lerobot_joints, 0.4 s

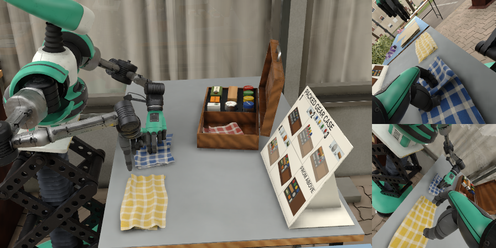R joints 99 104 -86 122 128 -83 -74, 311 -333 984, 1 0 -100, -1 100 0, 69, tips 15 5 125, 24 89 125, 6 89 125, -10 40 66, -21 39 59. L joints 54 39 -65 118 72 -65 -23, 359 -17 835, 0 0 -100, 0 100 0, 29, tips 15 -26 123, 23 -72 125, 6 -69 124, -10 -43 56, -22 -42 51. Torso joints 234. Base. Camera 458 -1510 1702, 2 89 -46, 100 -4 -3
{"right_j1.pos": 99.1, "right_j2.pos": 104.5, "right_j3.pos": -86.1, "right_j4.pos": 122.5, "right_j5.pos": 127.7, "right_j6.pos": -82.5, "right_j7.pos": -73.7, "right_grip.pos": 72, "right_thumb_x.pos": 14.9, "right_thumb_y.pos": 4.8, "right_thumb_z.pos": 124.5, "right_index_x.pos": 23.6, "right_index_y.pos": 89.1, "right_index_z.pos": 125.3, "right_middle_x.pos": 6.5, "right_middle_y.pos": 89.3, "right_middle_z.pos": 125.1, "right_ring_x.pos": -9.9, "right_ring_y.pos": 40.4, "right_ring_z.pos": 66.0, "right_little_x.pos": -21.0, "right_little_y.pos": 39.4, "right_little_z.pos": 59.2, "left_j1.pos": 53.9, "left_j2.pos": 38.8, "left_j3.pos": -65.5, "left_j4.pos": 117.8, "left_j5.pos": 72.2, "left_j6.pos": -65.0, "left_j7.pos": -23.2, "left_grip.pos": 30, "left_thumb_x.pos": 15.3, "left_thumb_y.pos": -26.2, "left_thumb_z.pos": 123.2, "left_index_x.pos": 23.5, "left_index_y.pos": -72.0, "left_index_z.pos": 125.1, "left_middle_x.pos": 6.2, "left_middle_y.pos": -68.6, "left_middle_z.pos": 124.3, "left_ring_x.pos": -9.9, "left_ring_y.pos": -42.5, "left_ring_z.pos": 56.5, "left_little_x.pos": -21.9, "left_little_y.pos": -42.0, "left_little_z.pos": 51.1, "t1.pos": 233.8, "forward.pos": 0.0, "left.pos": 0.0, "turn_left.pos": 0.0}

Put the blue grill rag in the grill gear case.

{"right_j1.pos": 99.1, "right_j2.pos": 104.4, "right_j3.pos": -86.1, "right_j4.pos": 122.4, "right_j5.pos": 127.7, "right_j6.pos": -82.5, "right_j7.pos": -73.7, "right_grip.pos": 73, "right_thumb_x.pos": 14.9, "right_thumb_y.pos": 4.9, "right_thumb_z.pos": 124.5, "right_index_x.pos": 23.6, "right_index_y.pos": 88.8, "right_index_z.pos": 125.3, "right_middle_x.pos": 6.5, "right_middle_y.pos": 88.7, "right_middle_z.pos": 125.2, "right_ring_x.pos": -10.0, "right_ring_y.pos": 40.4, "right_ring_z.pos": 66.1, "right_little_x.pos": -21.3, "right_little_y.pos": 39.4, "right_little_z.pos": 58.7, "left_j1.pos": 53.7, "left_j2.pos": 38.9, "left_j3.pos": -65.5, "left_j4.pos": 117.6, "left_j5.pos": 72.1, "left_j6.pos": -64.9, "left_j7.pos": -23.4, "left_grip.pos": 21, "left_thumb_x.pos": 15.4, "left_thumb_y.pos": -31.3, "left_thumb_z.pos": 123.0, "left_index_x.pos": 23.5, "left_index_y.pos": -66.8, "left_index_z.pos": 124.9, "left_middle_x.pos": 6.2, "left_middle_y.pos": -63.7, "left_middle_z.pos": 124.2, "left_ring_x.pos": -10.0, "left_ring_y.pos": -43.2, "left_ring_z.pos": 55.8, "left_little_x.pos": -21.4, "left_little_y.pos": -41.7, "left_little_z.pos": 51.4, "t1.pos": 233.7, "forward.pos": 0.2, "left.pos": -0.2, "turn_left.pos": 0.0}
